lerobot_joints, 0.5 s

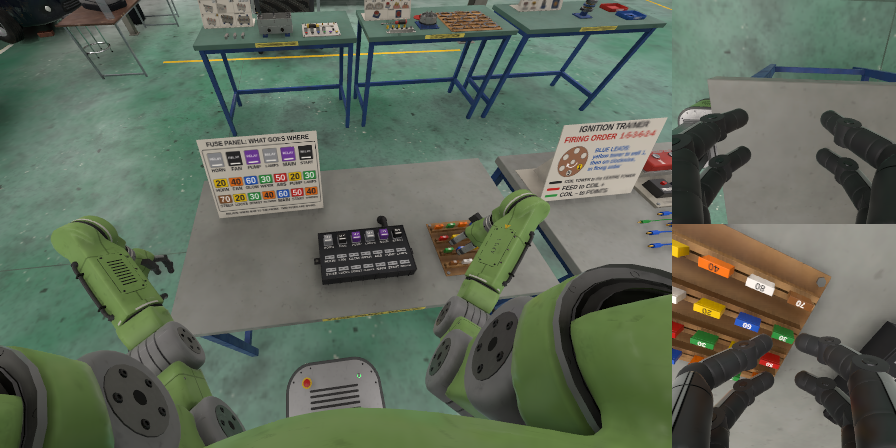R joints 43 4 27 81 141 136 -24, 447 -464 108, 20 9 -98, -41 91 0, 18, tips 19 -17 146, 18 17 147, -18 17 146, -18 -17 147. L joints 38 -14 73 46 132 131 -86, 415 462 131, 0 0 -100, 100 1 0, 60, tips 19 38 147, 18 -38 147, -18 -37 147, -18 38 146. Torso joints 825. Base. Head -7 56. Camera 103 -9 810, 55 -7 -83, -12 -99 0
{"right_j1.pos": 42.5, "right_j2.pos": 4.2, "right_j3.pos": 27.3, "right_j4.pos": 81.0, "right_j5.pos": 141.1, "right_j6.pos": 136.1, "right_j7.pos": -24.0, "right_grip.pos": 14, "right_thumb_x.pos": 18.7, "right_thumb_y.pos": -16.6, "right_thumb_z.pos": 146.4, "right_index_x.pos": 18.4, "right_index_y.pos": 17.2, "right_index_z.pos": 146.8, "right_middle_x.pos": -18.4, "right_middle_y.pos": 17.0, "right_middle_z.pos": 146.3, "right_ring_x.pos": -18.4, "right_ring_y.pos": -17.2, "right_ring_z.pos": 146.7, "left_j1.pos": 38.5, "left_j2.pos": -14.4, "left_j3.pos": 73.0, "left_j4.pos": 45.7, "left_j5.pos": 132.2, "left_j6.pos": 131.3, "left_j7.pos": -86.0, "left_grip.pos": 47, "left_thumb_x.pos": 18.8, "left_thumb_y.pos": 37.7, "left_thumb_z.pos": 146.5, "left_index_x.pos": 18.4, "left_index_y.pos": -37.8, "left_index_z.pos": 146.7, "left_middle_x.pos": -18.4, "left_middle_y.pos": -37.5, "left_middle_z.pos": 146.7, "left_ring_x.pos": -18.4, "left_ring_y.pos": 37.8, "left_ring_z.pos": 146.5, "t1.pos": 825.4, "forward.pos": 0.0, "left.pos": 0.0, "turn_left.pos": 0.0, "pan.pos": -6.9, "tilt.pos": 55.9}

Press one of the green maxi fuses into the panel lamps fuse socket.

{"right_j1.pos": 37.9, "right_j2.pos": -2.6, "right_j3.pos": 17.9, "right_j4.pos": 98.2, "right_j5.pos": 147.8, "right_j6.pos": 109.7, "right_j7.pos": 46.9, "right_grip.pos": 14, "right_thumb_x.pos": 18.7, "right_thumb_y.pos": -17.2, "right_thumb_z.pos": 146.6, "right_index_x.pos": 18.4, "right_index_y.pos": 16.8, "right_index_z.pos": 147.0, "right_middle_x.pos": -18.4, "right_middle_y.pos": 17.2, "right_middle_z.pos": 146.4, "right_ring_x.pos": -18.4, "right_ring_y.pos": -16.7, "right_ring_z.pos": 147.1, "left_j1.pos": 38.4, "left_j2.pos": -14.2, "left_j3.pos": 72.9, "left_j4.pos": 45.6, "left_j5.pos": 132.2, "left_j6.pos": 131.3, "left_j7.pos": -85.9, "left_grip.pos": 47, "left_thumb_x.pos": 18.9, "left_thumb_y.pos": 38.4, "left_thumb_z.pos": 146.5, "left_index_x.pos": 18.4, "left_index_y.pos": -38.5, "left_index_z.pos": 146.4, "left_middle_x.pos": -18.4, "left_middle_y.pos": -37.2, "left_middle_z.pos": 146.7, "left_ring_x.pos": -18.4, "left_ring_y.pos": 38.2, "left_ring_z.pos": 146.5, "t1.pos": 825.4, "forward.pos": -0.1, "left.pos": 0.2, "turn_left.pos": 0.0, "pan.pos": -7.0, "tilt.pos": 55.9}
